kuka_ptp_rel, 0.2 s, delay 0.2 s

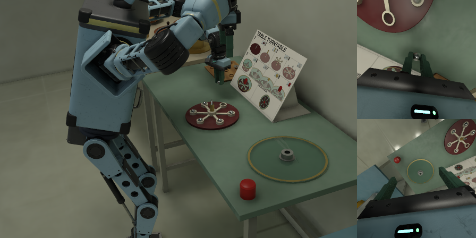R joints 145 57 -94 103 -63 112 -129, 396 -318 463, 0 0 -100, 0 100 0, 110. L joints 105 43 -108 106 -97 71 -82, 453 208 89, 1 0 -100, -55 83 0, 20. Torso joints 477. Base. Camera 169 -1629 976, 4 86 -50, 99 -8 -7

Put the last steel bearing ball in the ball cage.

R: PTP_REL {A1 -0.10, A2 -0.03, A3 -0.05, A4 0.04, A5 -0.02, A6 -0.08, A7 0.04}
L: PTP_REL {A1 -0.76, A2 -5.52, A3 0.83, A4 -2.34, A5 0.15, A6 0.60, A7 3.21}
L: GRIP(0.1)
